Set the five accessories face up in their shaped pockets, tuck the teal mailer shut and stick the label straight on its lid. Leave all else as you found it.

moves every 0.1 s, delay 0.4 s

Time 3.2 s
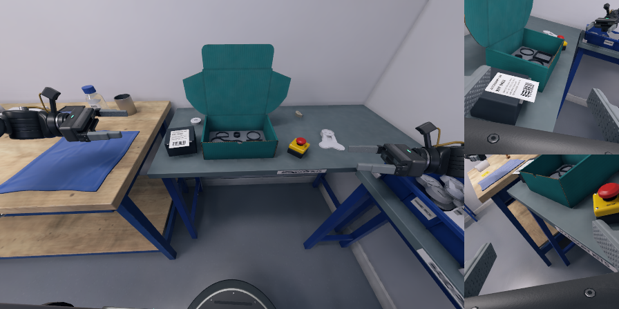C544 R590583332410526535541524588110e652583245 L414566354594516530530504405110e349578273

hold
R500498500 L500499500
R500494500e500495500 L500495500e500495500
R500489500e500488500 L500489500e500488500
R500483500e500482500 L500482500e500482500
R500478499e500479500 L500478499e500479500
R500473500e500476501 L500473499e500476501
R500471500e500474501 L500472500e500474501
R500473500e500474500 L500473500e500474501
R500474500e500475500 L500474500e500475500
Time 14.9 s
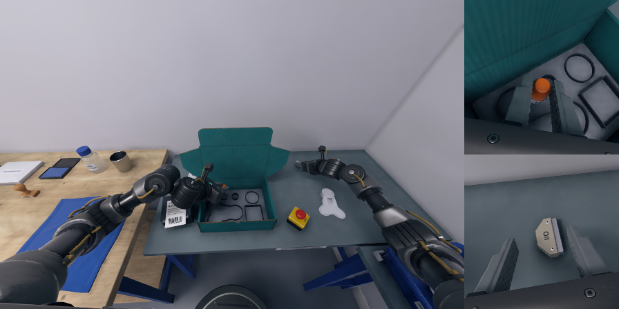C544 R595657396483562577598500522056e617613280 L493640345548567556575500434021e399617298

hold
L499500500
hold
L500501500
L499504499
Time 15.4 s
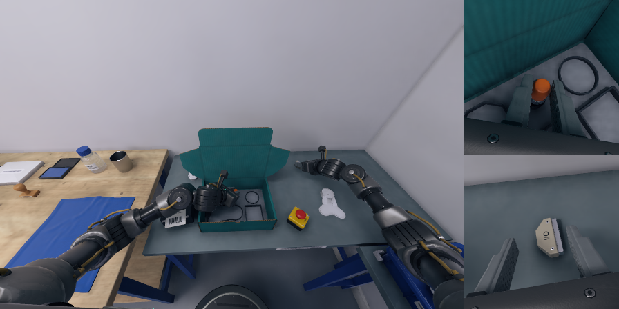C544 R595657396483562577598500522056e617613280 L503654348548567557576500435021e407626292

L499508498
L499510499
L499510500
L499514499
L499517499
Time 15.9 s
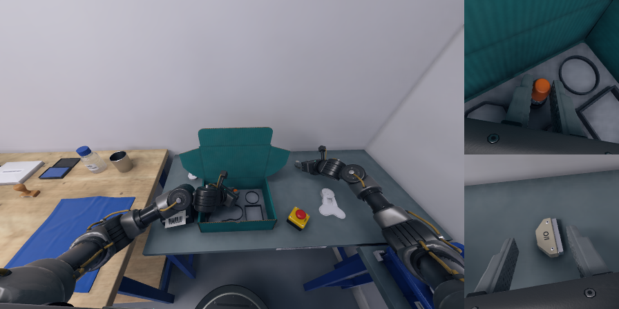C544 R595657396483562577598500522056e617613280 L503654348548567557576500435021e406626291

L499517498
hold
hold
R500500501 L498510496
L498506496
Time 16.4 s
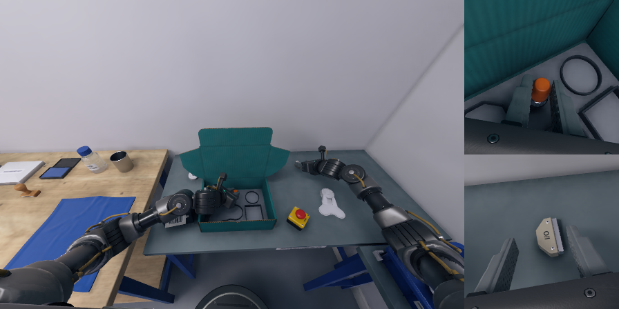C544 R595657396483562577598500522056e617613280 L503656349549564559577500436021e405627290

L499501496
L499496497
L500492498
L500488500
L500492500
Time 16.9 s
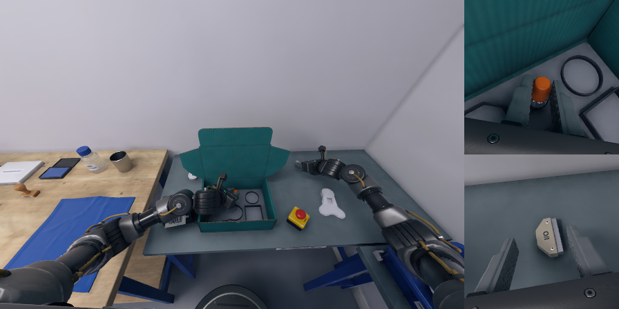C544 R595657396483562577598500522056e617613280 L503656349549565558577500436021e405627289

hold
hold
L501502498504500496500
L501505497508500493500
L498509498507500495500
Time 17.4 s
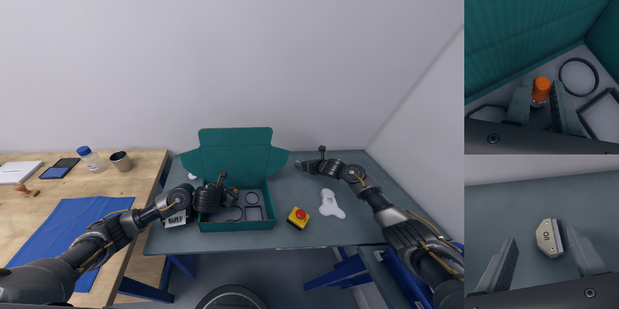C544 R595656396483562577598500522056e617613280 L502653348548567557576500435021e406626292

L497511500
L499512501502500499500
L500513500
L500513499
L499513498
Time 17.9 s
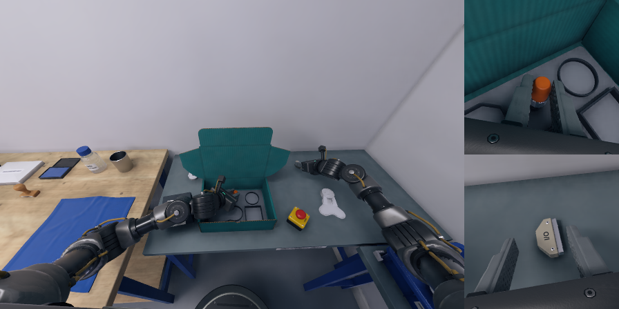C544 R595656396483562577598500522056e618613280 L503655348552560561576500435021e402628287

L499513498
hold
hold
L499507497499500502500
L499502496500500501500
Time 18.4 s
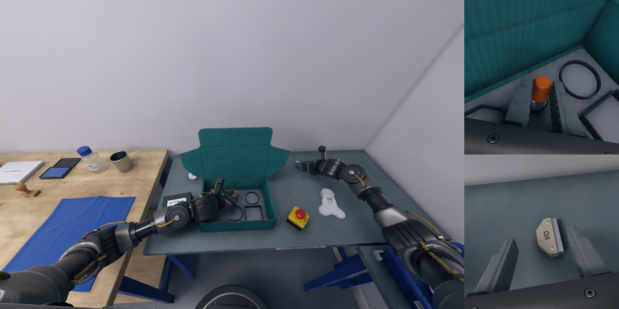C544 R595657396483562577598500522056e617613281 L503656348553556563577500436021e402629285

L500497498501500500500
L501494500
L501493501501500499500
L501496501
hold
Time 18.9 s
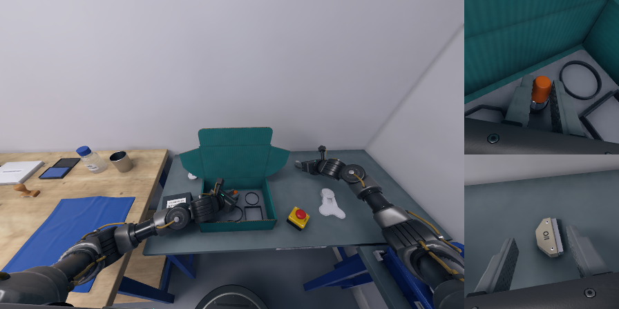C544 R595657396483562577598500522056e617613280 L502656347553556564577500436021e401629284

hold
hold
L500505500
L500509501
L500512500
L499511500
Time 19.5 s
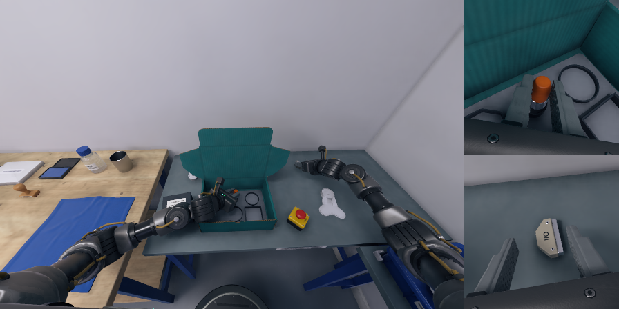C544 R595657396483562577598500522056e617613280 L503655348554555564577500436021e401629284

L499508500
hold
hold
R500511508500499500500
R500521514
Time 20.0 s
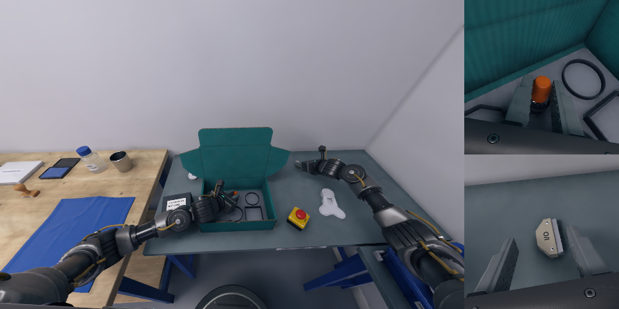C544 R595657396483562577598500522056e617613280 L503659348554555564577500436021e402630283

R499524516 L500501500500500500500
R499518512
R499510506
hold
R501500500
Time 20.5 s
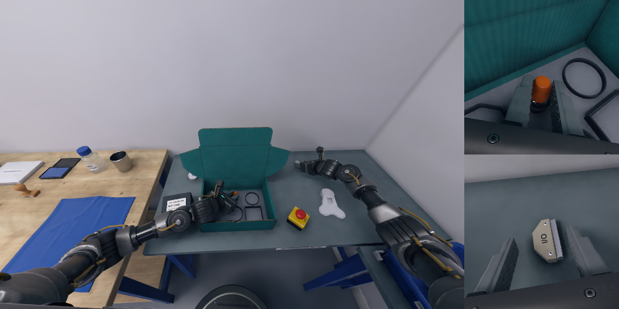C544 R595662399482562577597500523056e615612283 L503659348554554564577500436021e402630283

hold
hold
R500500500500500500464 L500501500500500500511
hold
hold
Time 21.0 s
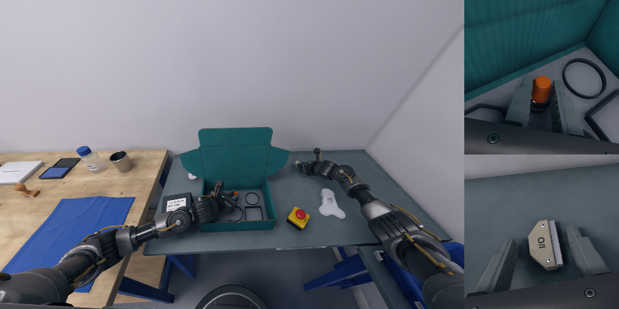C544 R595665402482562577597500523056e611612286 L503659348554554565577500436021e402630282

hold
hold
hold
R500491500 L499490499
R501475499 L497474499
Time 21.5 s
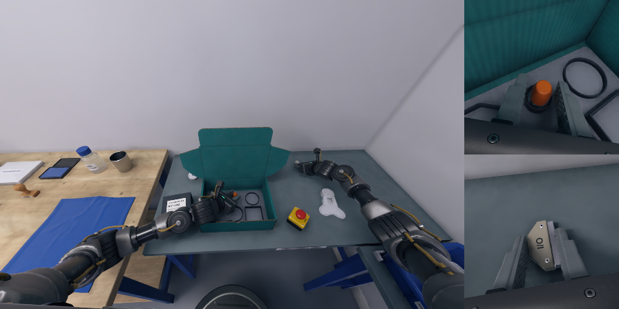C544 R595665402482562577597500523031e611612286 L503659348554554565577500436032e402630282

R501465490 L490461496498500501500
R500469475e522502477 L479458491495501503500
R494478461e523509466 L464464489494501505500
R483486453 L450475492493500506500
R471493455 L441486495493499506509
R461501463500501500500 L437492499494499505500
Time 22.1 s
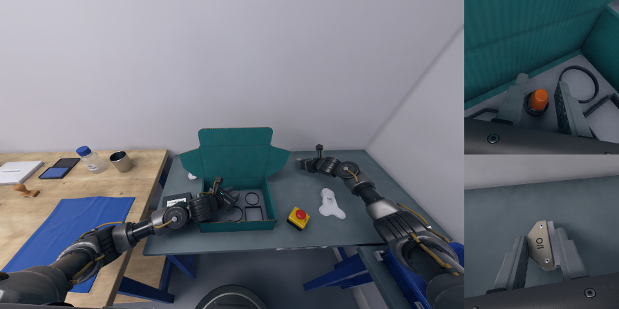C544 R595657400482562577597500523031e615611284 L501651347554555564577500436032e399628285

R462505475500505501500 L437495502495500504521
R474508488500512501500 L438496504
R488509498500517500500 L440498508499500501513
R495512502500520500500 L443503514
R497513501500521500500 L448510525500500500512
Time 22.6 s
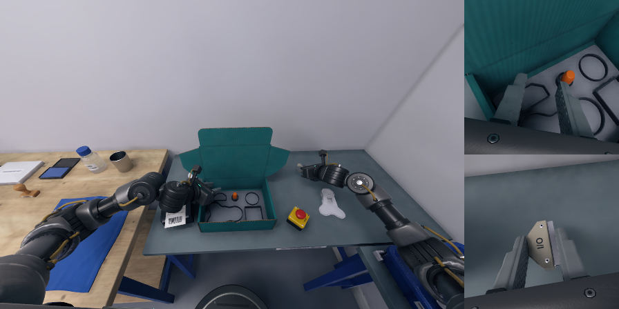C544 R585651381483562577597499522031e622616269 L478639344549565559577500436041e381610293

R499514500500521500500 L459518535
R500515500500521499500 L472525543500500500503
R502516500500521499500 L484530548500500500500
R503516499500521500500 L495533550
R504515499500521500500 L503534549
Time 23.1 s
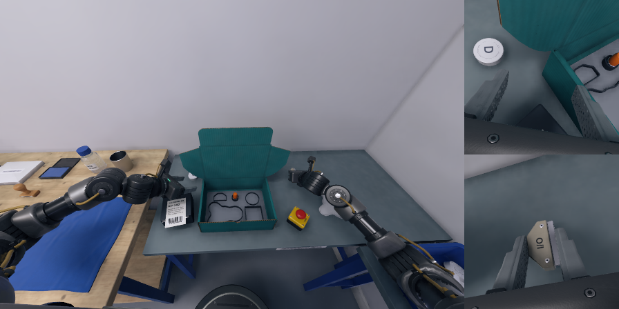C544 R578656379503562579600500495031e613625268 L450639350548567557577500436078e362598280

R503512499500517500500e484496521 L506529540
R502506499500510499500e490497513 L505516522
R501501499e496499505
Re500499501
hold
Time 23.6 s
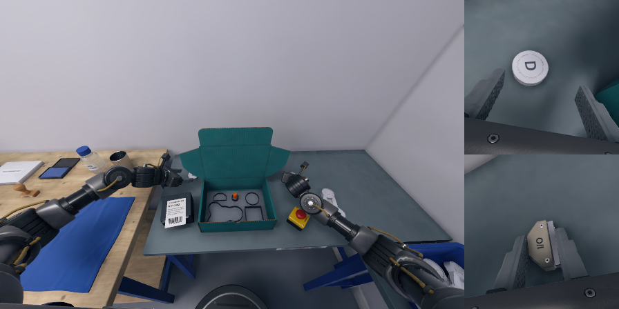C544 R579663378530562572592500461031e606625275 L442654373548567556576500435081e369603285

hold
L500501501
R500501500
R500501500
hold
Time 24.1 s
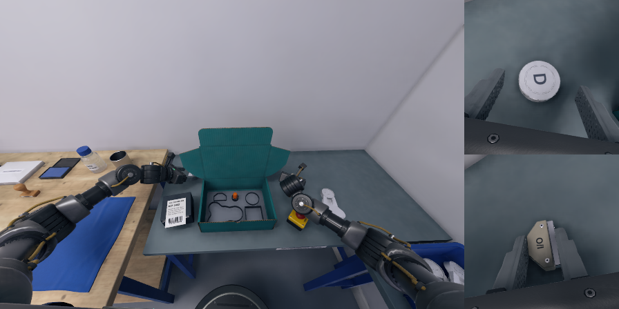C544 R579665378537562569588500453031e603624278 L443658379548567557576500436081e373605289

hold
hold
R499500500500500500525
hold
R500500500
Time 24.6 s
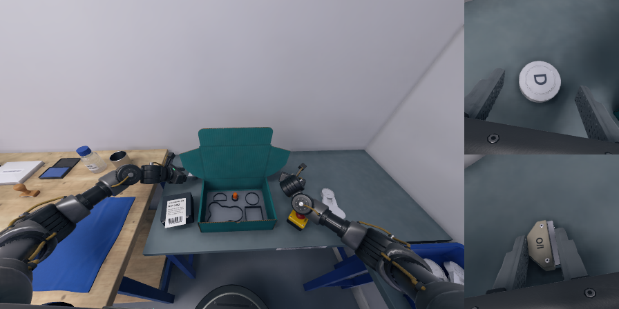C544 R579665378537562569588500453031e603625278 L443658379548567557577500436081e373605289

hold
hold
hold
R499498500500497500500
R497494501499489501500
R497490501499483501504
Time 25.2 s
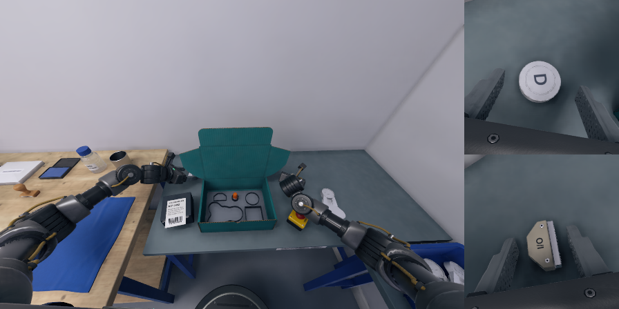C544 R579665378537562569588500453056e603624278 L443658379548567557577500436081e373605289

R498489500499480501500
R497489500499479500504
R496489500498478500500
R496491499498479500500
R497496496498479501500e509499492
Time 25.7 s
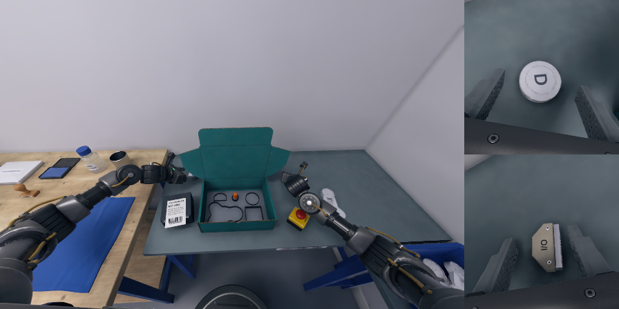C544 R578663378526563574595500467060e605626274 L443658379548567557577500436081e374605289

R499501493498479501504e512496494
R500503490498478501500
R501503489498479500500
R501503489498479500500
R502502491498479500504
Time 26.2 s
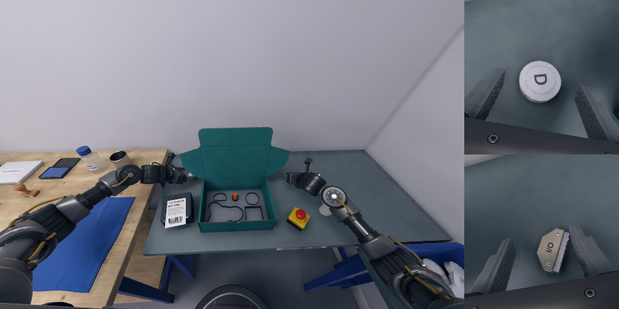C544 R577659377498565576600499503066e610628266 L443658379548567557577500436081e374605289

R503500494498479499500
R504498498498479499500
R503497502498479499500
R502496505498479499504
R500496506498479499500
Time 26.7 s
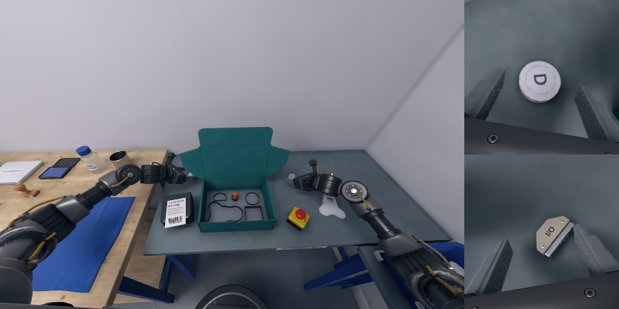C544 R577660372472567569593500538070e618622265 L443658379548567557577500436081e373605289

R500497507498479499500
R500497507498479499500
R500496507499479499504
R499496506499479498500
R500497505499483498500
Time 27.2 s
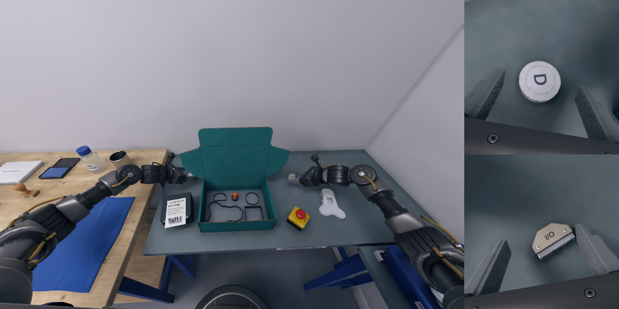C544 R578659374452570553574500568074e622612275 L443658379548567557577500436081e373605289

R500497503499491499500
hold
hold
hold
hold
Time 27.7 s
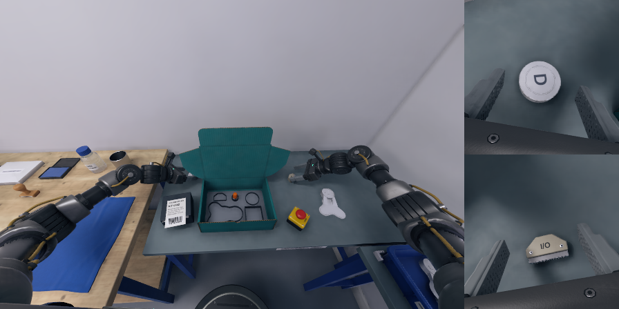C544 R578657377439572533548500588078e617598293 L443658379548567557577500436081e373605289

hold
hold
hold
hold
R500509499500499500500e500496503
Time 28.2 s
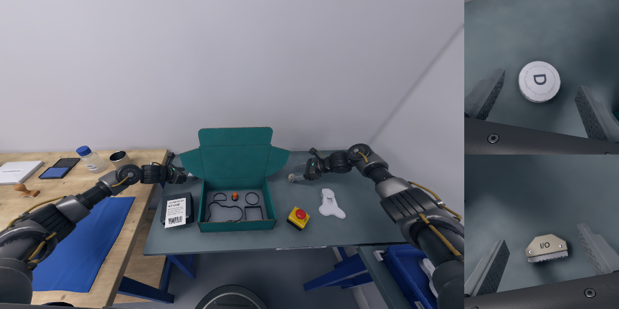C544 R578657377439572533547500588078e616597295 L443658379548567557577500436081e373605289

R500519499500498499500e497495505
R500522499500498499500e495497506 L500500500
R500517500
R501510500
hold
hold
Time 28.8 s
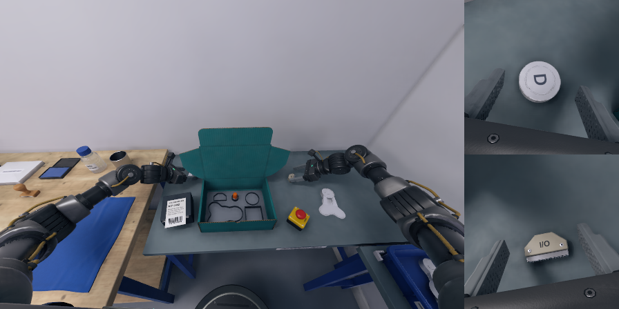C544 R578661377438572532546500589078e616596296 L443658379548567557577500436081e373605289

hold
hold
R500500500500500500464
hold
hold
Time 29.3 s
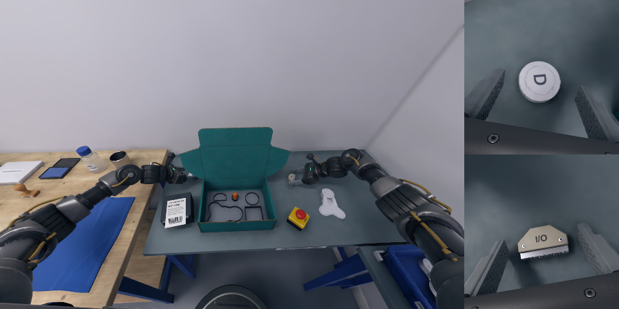C544 R578665377438572531545500589078e614596297 L443658379548567557577500436081e373605289

hold
hold
hold
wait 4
R497492498500502500500
R493477493500506500500
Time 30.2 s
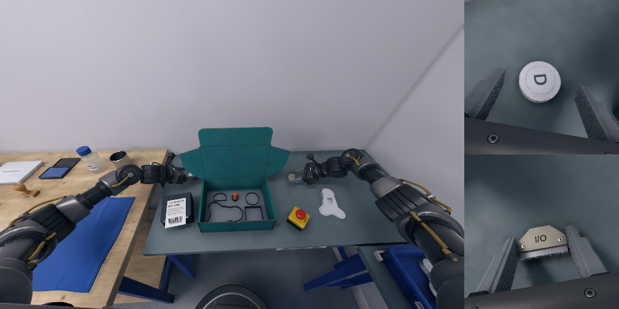C544 R578665377438572531545500589053e614596297 L443658379548567557577500436081e373605289

R486464486500510500500
R479460477500512501500
R471462471500513501500
R466466467500513501500
R464470465500513501500
R463473463500513501500
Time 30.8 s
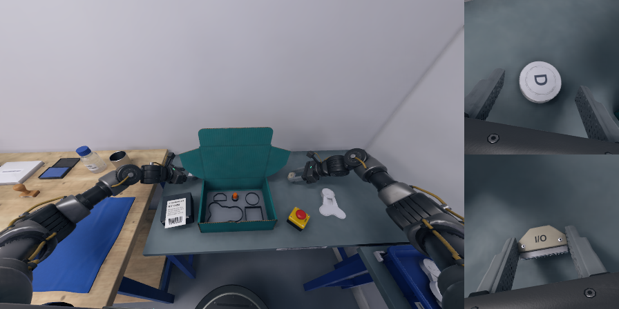C544 R575658374441573536552500586053e621599289 L443658378548567557577500436081e373605288

R461476463500513500500
R458479465500513500500
R453483469500513500500
R450487474500514500500e473496536
R445492479499514500500e465482554
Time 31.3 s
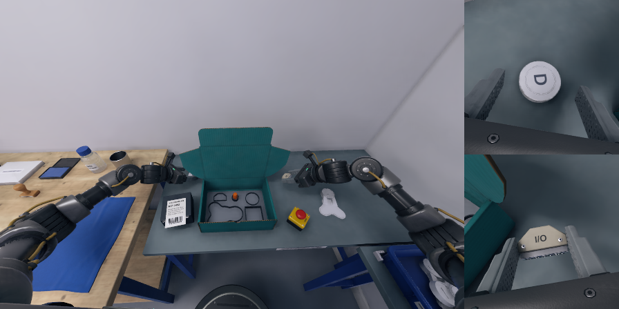C544 R560642358451572548570500571053e628604276 L443658379548567557577500436081e374605289

R444498485499514500500e453469566
R443503491499513500500e437461570
R443508497499513500500e423448569
R445513504499514500500e413440561
R447517508499515499500e406445548
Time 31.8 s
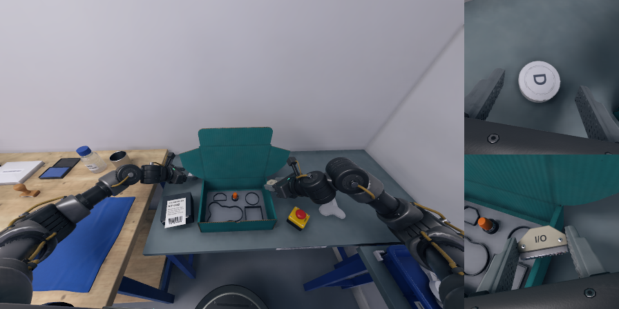C544 R537634344463572559585500553053e618604288 L443658379548567557577500436081e373605289

R449521509499515499500e405459529
R450523509500514500500e410471514
R452527508500514500500e414481502
R457532507500514500500e422491494
R464534505499512500500e438505488
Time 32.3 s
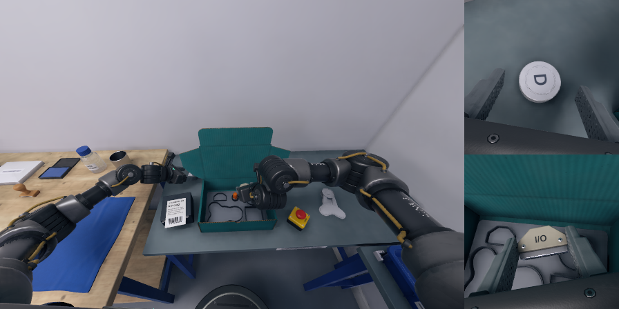C544 R509639344478572566595500532053e581580318 L443658379548567557577500436081e374605289

R477532503499510501500e462516487
R489526501499507501500
R498515499
hold
hold
